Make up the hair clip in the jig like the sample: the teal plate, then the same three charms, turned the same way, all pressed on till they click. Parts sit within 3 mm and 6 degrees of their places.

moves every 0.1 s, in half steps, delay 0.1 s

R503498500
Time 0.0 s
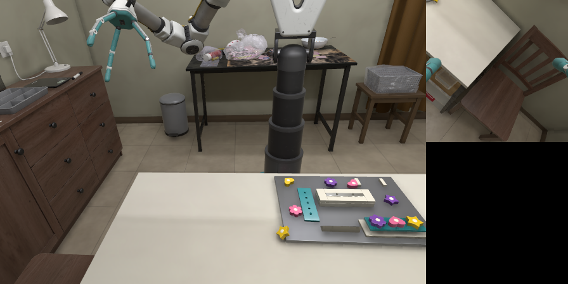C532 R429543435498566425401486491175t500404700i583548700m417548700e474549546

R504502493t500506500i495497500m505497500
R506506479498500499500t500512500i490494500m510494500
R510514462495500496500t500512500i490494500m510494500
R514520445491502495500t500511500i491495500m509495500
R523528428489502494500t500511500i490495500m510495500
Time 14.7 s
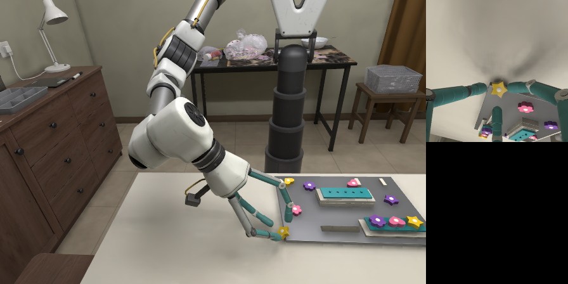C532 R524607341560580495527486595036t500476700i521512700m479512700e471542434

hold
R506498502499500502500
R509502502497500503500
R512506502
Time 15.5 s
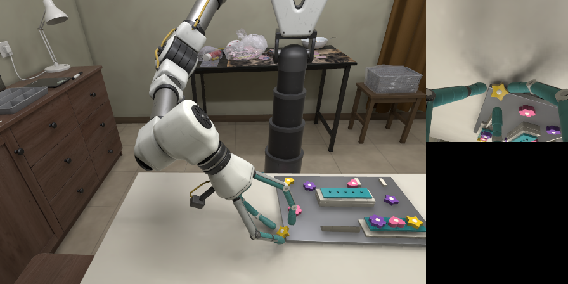C532 R527610341559581494526487596036t500476700i521512700m479512700e472543434

R509506502
R506502502
R504500501
hold
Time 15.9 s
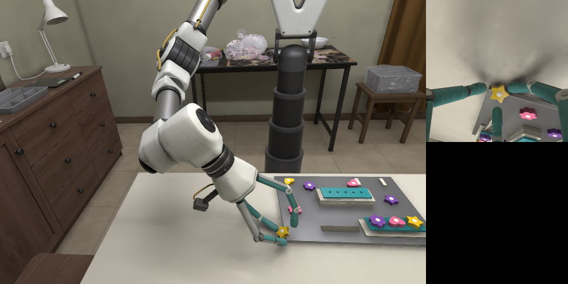C532 R528611341559581494526488596036t500476700i521512700m479512700e473543434

Rt500506500i495497500m505497500
Rt500512500i490494500m510494500
Rt500511500i490494500m510494500
Rt500505498i495497498m505497498
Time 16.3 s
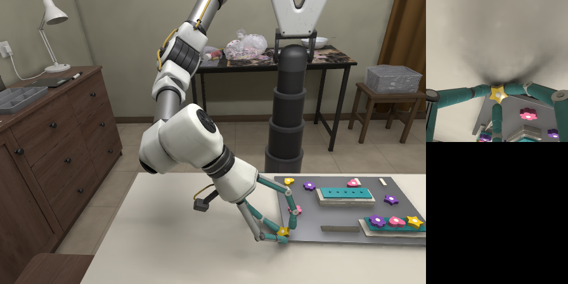C532 R528611341559581494526488596020t500485700i515509700m486508700e473543434

Rt500507497i490494496m509495496
Rt500507497i489493495m509496496
Rt500505498i490494496m506499498
Rt500502499i493494497m503502500
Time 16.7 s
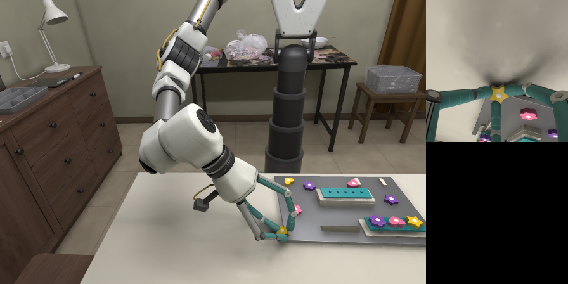C532 R528611341559581494526488596016t500487699i515509699m488505698e473543434

hold
Ri492493497m504503500
Rm505502499
hold
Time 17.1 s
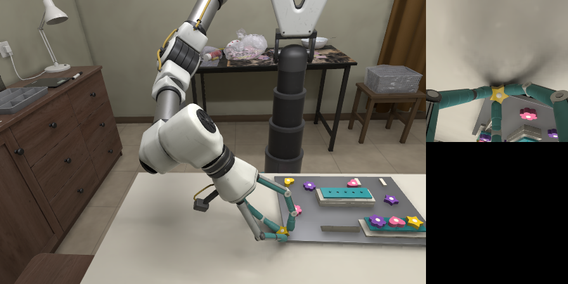C532 R528611341559581494526488596017t500486698i516509699m488507699e473543434

R503490503
R503476503e500500500
R513460506499498504500
R533450514497494510500
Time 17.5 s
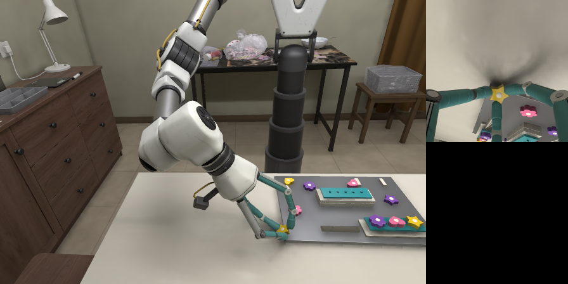C532 R529607342558581494526488596017t500486698i516509699m488506699e472544434

R561448524494488521500
R589454534492482529500m504503500
R608466542491476536500t500503499i491493496m505502499
R617476544491474539500t500504499i490492496m506502498
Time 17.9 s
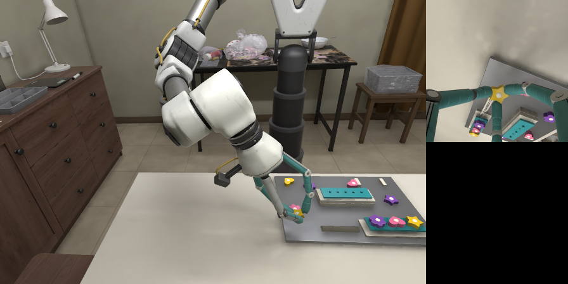C532 R540601346546589495518496598017t500486698i516509699m488507699e473542432

R620482546494474539500t500505499i488492496m507501498
R620486546495472540500i489493496
R620492546497472542500i488493496
R621496545498472540500t501502499i490493496m504501499e601480440
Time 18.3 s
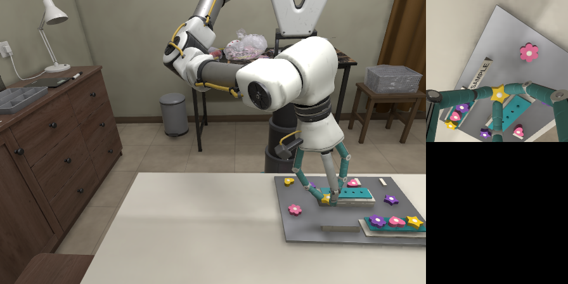C532 R561599355521598498500502600017t500487699i516509699m489507698e483538423

R611500542498474537500i491494497m503502500
R596504537500476531500m502502500
R571506530501482524500
R549508519502488517500t500502500i490494496m503501499
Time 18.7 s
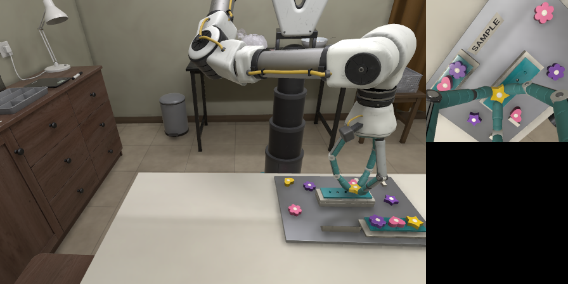C532 R575600361504600499487501599018t500486698i516509699m489508699e500535414

R527506512
R512504507
hold
hold
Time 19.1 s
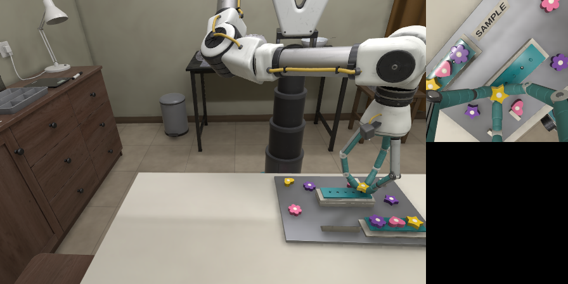C532 R578601362500600500485500599018t500486699i516509699m488507698e504535413

hold
R504500501500504500500
R504502501500508500500
R504506501
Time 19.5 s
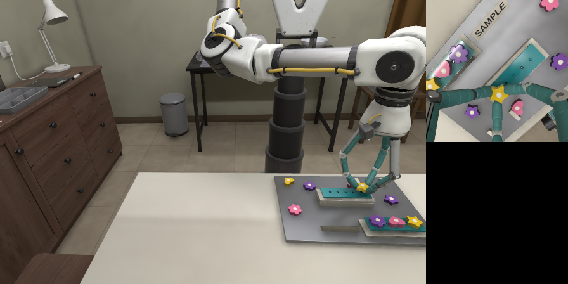C532 R578602362500600500487500599018t500486699i516509699m488507698e505535413

R503508503
R503508503
R503508503
R502506501
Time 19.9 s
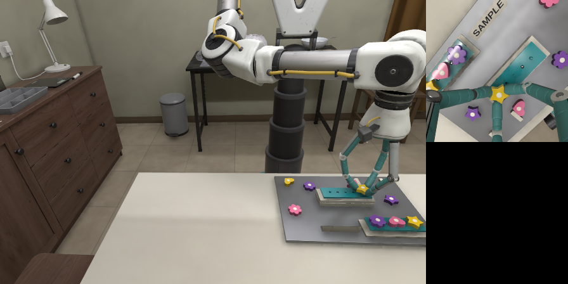C532 R578603362500600500488500599018t500486699i516509699m488507698e505535414

R502504501
hold
hold
hold
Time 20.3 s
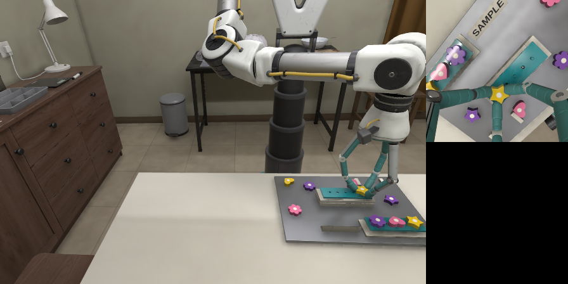C532 R578604362500600500488500599018t500486699i516509699m488507698e505536414

Rt500501500i495497499m501501500
Rt500501500i500500501m500500501
Rt500499500i501500500m499501500
Rt500498500i501501500m499501500
Rt500497500i502501499m498502499
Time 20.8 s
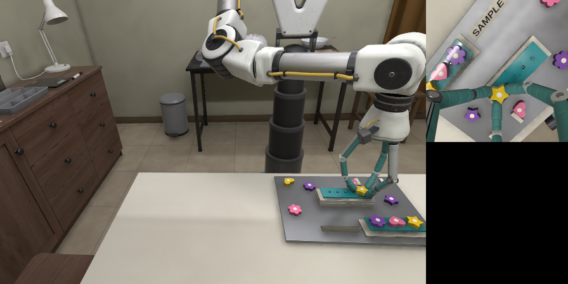C532 R578604362500600500488500599020t500485699i517510700m487507699e505536414

Rt500497500m497502500
Rt500494500i504502500m495503500
Ri502501500m495503501
Rt500496500i500501500
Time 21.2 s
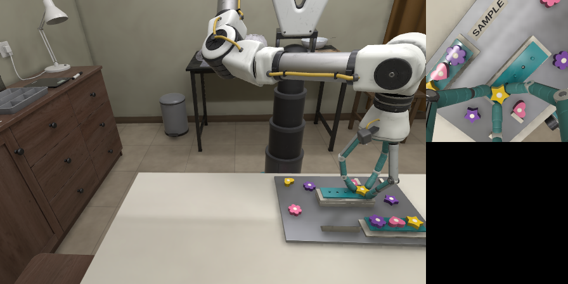C532 R578604362500600500488500599029t500480699i520511699m483510699e505536414

Ri499500500
R500486503500504500500
R495474503500508500500m499500500
R481464505499522502500
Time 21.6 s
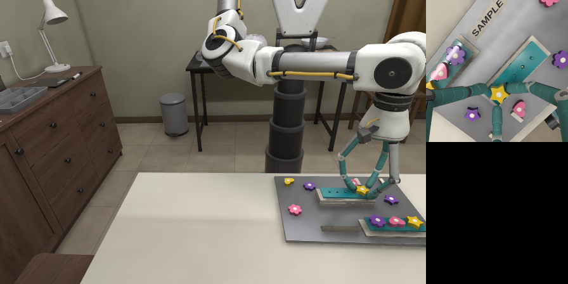C532 R578602362501600500490500600032t500477699i520511699m481511699e504535414

R465466505499536502500
R459476505500544500500
R462488505502542501500
R471498504502534501500
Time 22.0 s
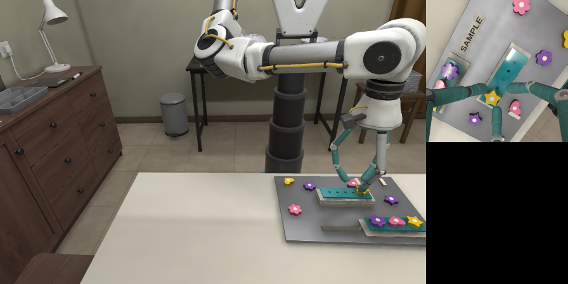C532 R571598363500600500515500599033t500477699i520511699m480511699e499536415

R482504503500522500500
R490504502500512500500
hold
hold
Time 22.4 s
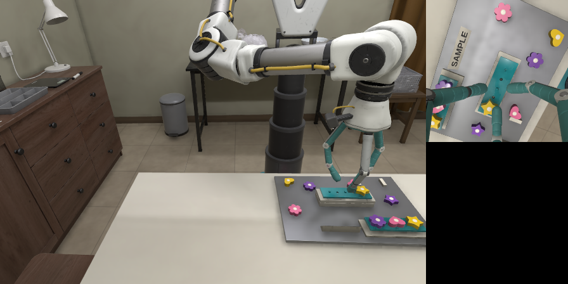C532 R569599363500600500523500597033t500477699i520511699m480511699e497537416

hold
R503504503t500502500i498499500m502499500
R503510503t500508500i493496500m507496500
R503516503t500502500i498499500m503499500
R502520501t500508498i489494497m511494497
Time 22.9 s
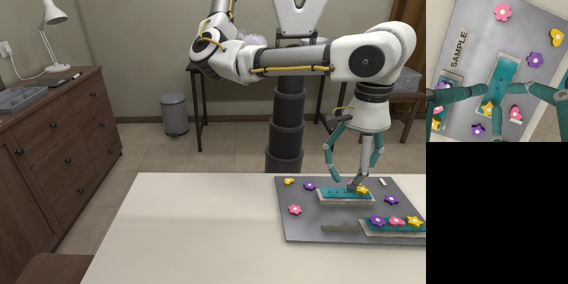C532 R569600363500600500523500597023t500482699i516509699m484509699e497537417

R502516501t500503500i498499500m502499500
R502508501499500502500i497498501m503498501
Rt500498501i503501501m497501501
Rt500505498i492495497m508495497
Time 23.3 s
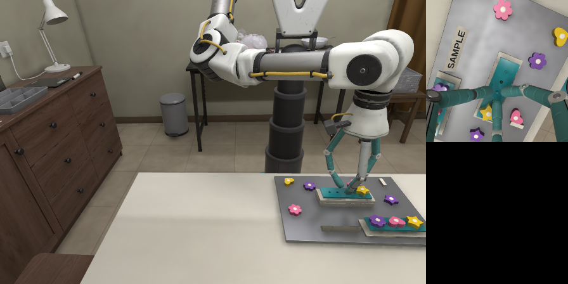C532 R569603363500600500523500597015t500485699i512507699m488507699e498538417

Rt500501500i498499500m502499500
Rt500503501i498499501m502499501
Rt500501502
Rt500502499i497498499m503498499
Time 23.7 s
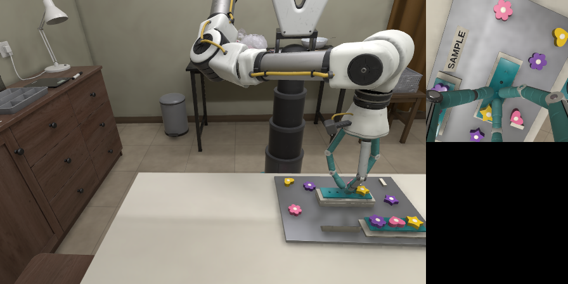C532 R569603363500600500523500597009t500488699i509505699m491505699e498538417

Rt500510496i485492494m515492494
Rt500501500i500500501m500500501
R502504501i503502502e503508505
R502510501m496503502
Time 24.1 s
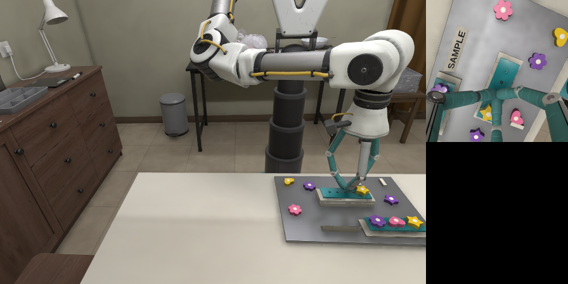C532 R569603363500600500523500597002t500492698i506503699m494503699e498538417

R503514503
R503512503
R502512501
R502516501
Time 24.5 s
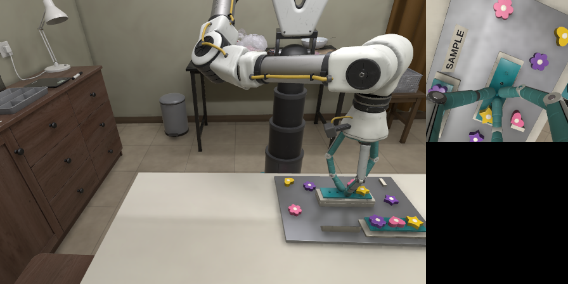C532 R569604363500600500523500597006t500490699i508504699m492505699e498539418

R502520501
R500524503
Ri501501501
Rt500499501
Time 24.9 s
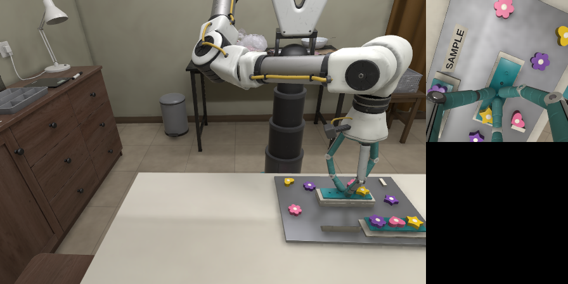C532 R569605363500600499523501597006t500491699i508504699m492505699e498539418

hold
hold
R502498501m498500501
R503476503500500500500t500496501i503503502m496501502
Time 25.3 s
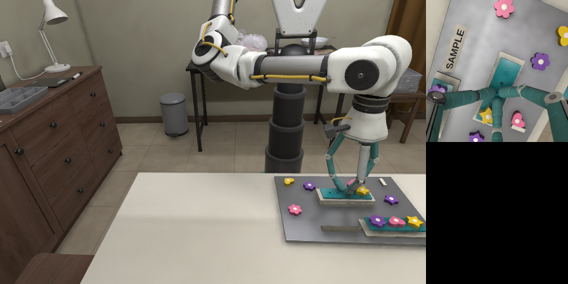C532 R569605363500600499523501597006t500490699i508504699m492505699e499539418

R509466502i504503502m495502502
R514462501i502502500m498501500
R531474500t500500499i500500499
R547486497502500501500m501500499
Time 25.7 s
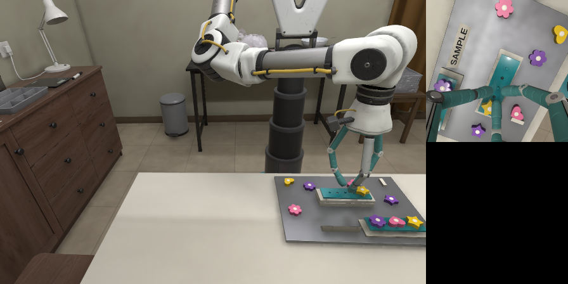C532 R571600363500600499523501597013t500487700i511507700m488506700e499538416

R547498497
R535502498
R518504500
hold
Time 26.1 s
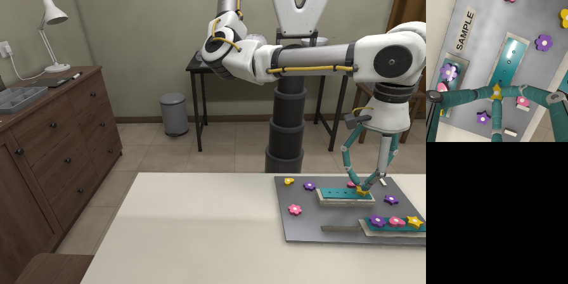C532 R577600362499600500523500597012t500487699i511507700m489506700e505537415

hold
Rt500502500i498498500m503499500
Rt500504500i496497500m505497500
Ri496497500
Rt500504500i495497500m505497500
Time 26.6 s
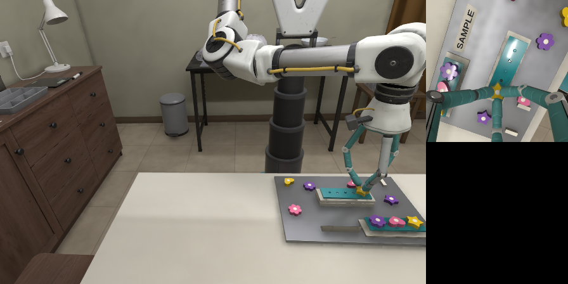C532 R577600362500600500523500597006t500490699i508505700m492504700e505537415

Rt500504500i495497500m505497500
Rt500504501
Rt500504500
R503504503t500503499i494497498m506497498
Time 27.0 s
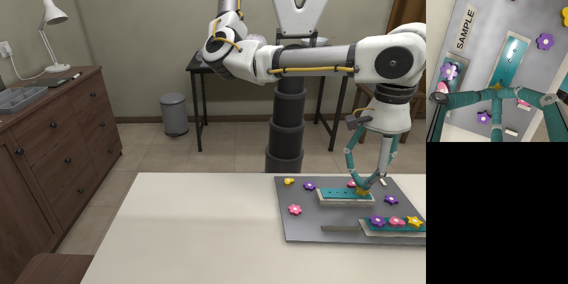C532 R577600362500600500523500597000t500494700i505503701m495503701e505537415

R503510503t500506497i491495496m509495496
R503512503t500505498
R502512501
R502512501
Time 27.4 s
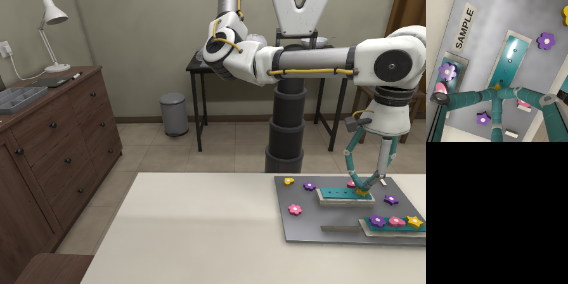C532 R578602363500600500523500597000t500494700i505502700m496502700e505537415

R500518503i492496497
R502522501
R500526500t500508497i488494496m511494496
Rt500516494i478488491m521488491
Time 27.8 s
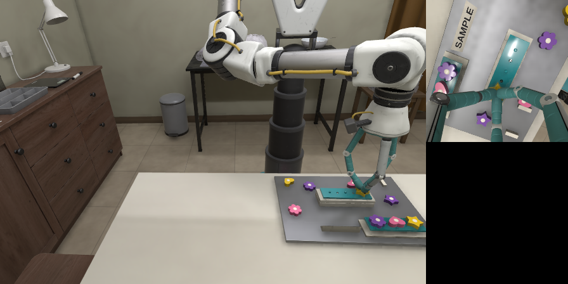C532 R578602363500600499523501597000t500494700i505502699m496502700e506537415

Rt500522491i471484486m528484486
Rt500521491
Rt500518492i475486488m525486488
Rt500512495i481490492m518490492
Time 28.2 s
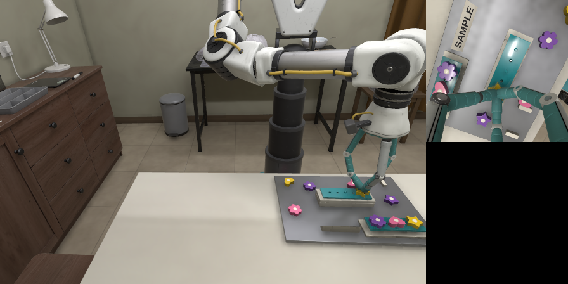C532 R578602363500600500522500597000t500495699i505502699m496502699e506537415

R499520502502502501500t500507498i488494496m511494496
R501508506500510500500t500507498
R504496511500520500500t500507498i489495497
R505492519500536500500t500501499i495499498m504498498e490502502
R506492528500552500500t500490500i507506500m492505500e486496499
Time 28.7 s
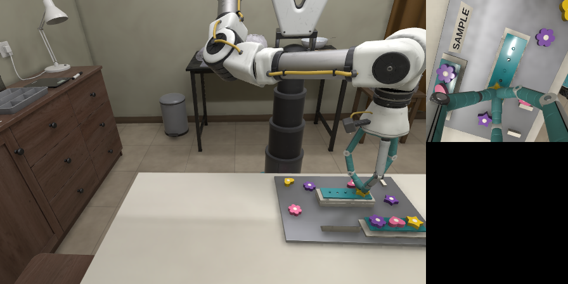C532 R578602364500600500532500595000t500494700i505502700m496502700e505538416

R505492532499566502500t500482500i516510500m483510500e486502504
R505494532500576500500t500483500i516510500e488504505
R505498535500582500500e489508507
R505500535500584500500t500497500m496502500e486502504
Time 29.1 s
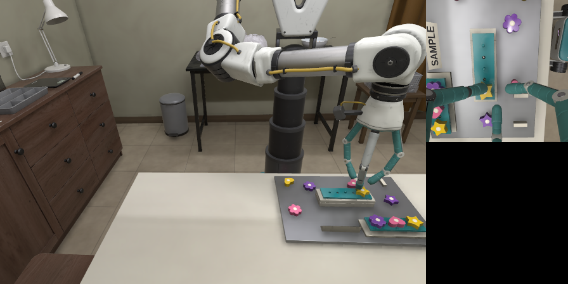C532 R579601369500600499569501572035t500475699i521512699m480512700e503538416

R505502535500584500500e488504505
R503504534500582500500e491510511
R504508529500572500500e492506506
R504512527500558500500e493504505
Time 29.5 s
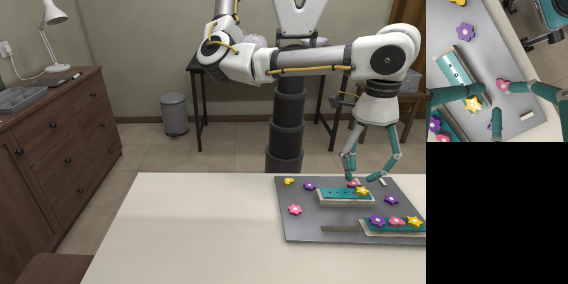C532 R579602375500600499595501532038t500475699i522513699m478512700e501540418

R504516517500538500500e495504503
R502520510501520498500
R502516504
R502508501500502500500
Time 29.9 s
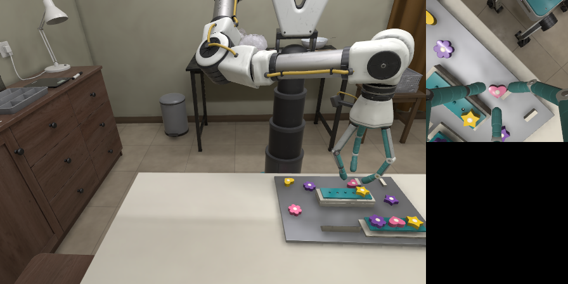C532 R579605377500600500599500515038t500475699i522513699m478512700e500541418

R503502503
hold
hold
R503504500
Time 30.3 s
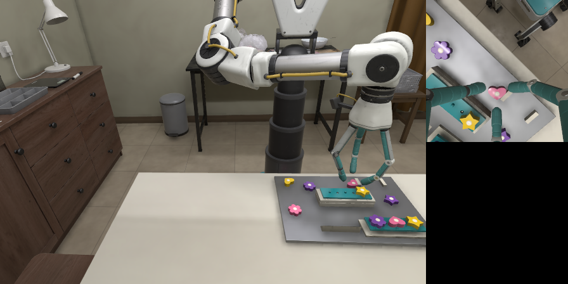C532 R579606377500600500599500515038t500475699i522513699m478512700e500541419

R503512500500502500500
R504520501
R503522503
R503518503
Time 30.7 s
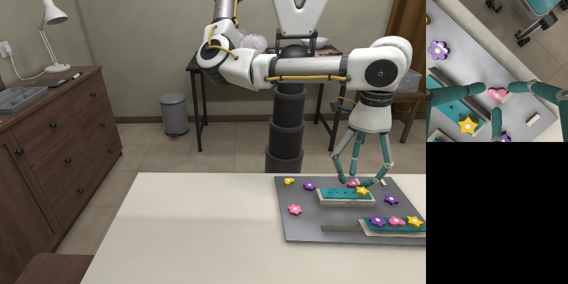C532 R580609377500600500599500514038t500475699i522513699m478512700e501542419

R502512501
hold
R502502501
hold
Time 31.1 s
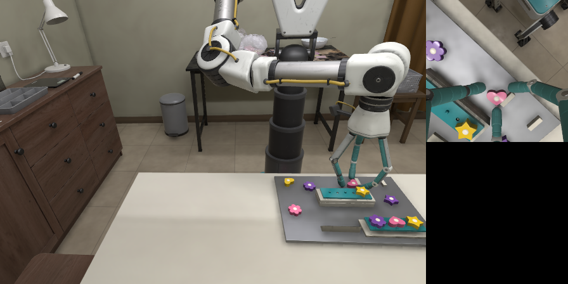C532 R580611377500600500599500514038t500475699i522513699m478512700e501542420

Rt500505500i496497500m505497500
Rt500511500i491495500m510494500
Rt500512500i490494500m511494500
Rt500502499i498499499m503499499
R502500501t500503498i493497497m508496497
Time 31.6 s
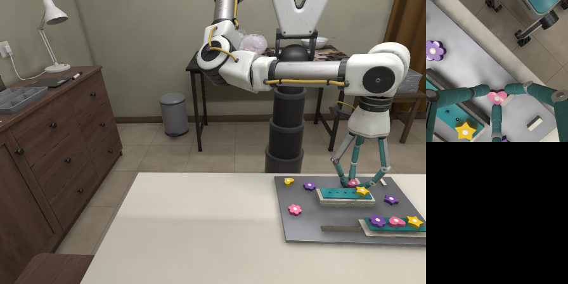C532 R580611377500600500599500514024t500482700i517509700m484509701e501542420

Rt500506497i489495496m511494495
Ri490495497
hold
hold
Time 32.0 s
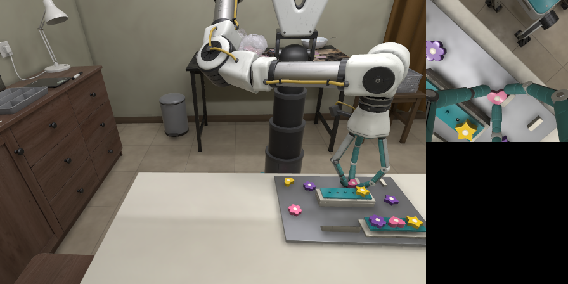C532 R580611377500600500599500514023t500483699i517509699m485508699e501542420

R501484498500492500500i490496497
R500472497500484500500
R495462493500464500500t500503499i493498498m506497498
R492462491502444501500
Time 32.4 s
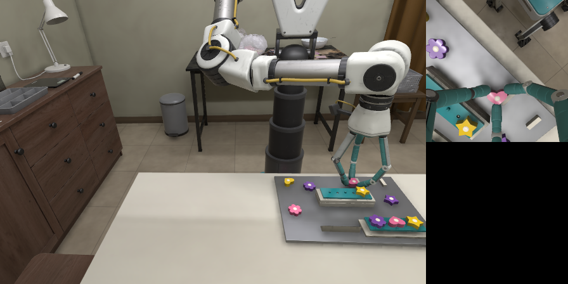C532 R579607376500600500597500523023t500482699i517509699m485508699e500540418

R489466485502424501500
R487470481502412501500m507497498
R485476480500406500500
R487480481500404500500
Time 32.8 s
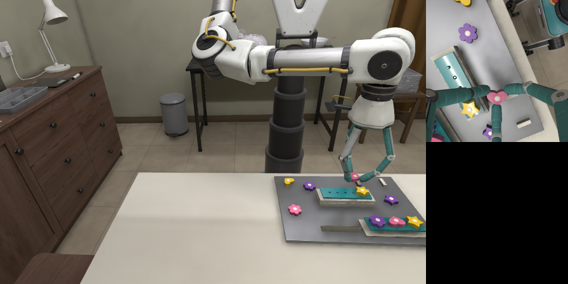C532 R577603373500600500579500561024t500482699i516509699m484509699e497533414

R487486481500402500500t500505499i491497497m509496497
R487488481500402500500i490496497m510495497
R485490480500402500500t500506498
R485492480500402500500
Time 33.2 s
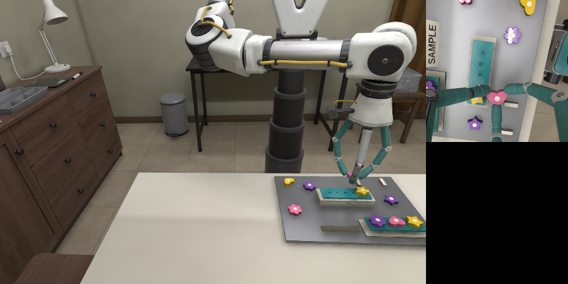C532 R574600370500600500532500595023t500483699i516509699m484509699e495527411

R485494480500402500500
R487498481500402500500i489496497m511495497
R487500481500402500500
R487502481500404500500
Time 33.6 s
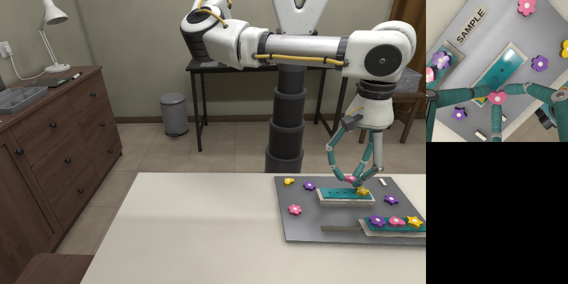C532 R572600366500600500474500597023t500483698i516509699m484509699e493522409

R488504483500416500500
R492506488500430500500
R494508492500450500500
R497508495500466500500t500501500i492498497m508497497
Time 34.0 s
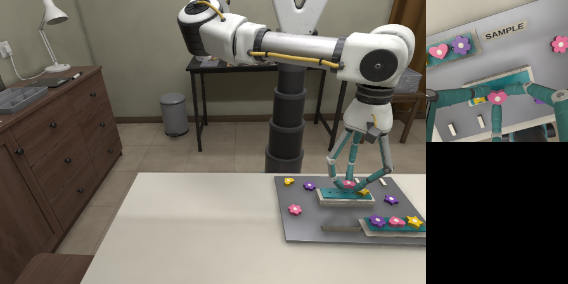C532 R569601363500600500432500573023t500483698i516509699m484509700e492519408

hold
R500502500t500502500
Rm508498498
hold
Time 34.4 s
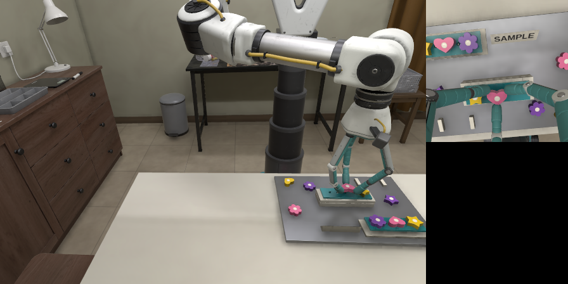C532 R569602362500600500424500565024t500482699i516509699m484509699e492519407

hold
R502500504499498502500t500504499i492497498m509497497
R503504505
R503508505m509496497
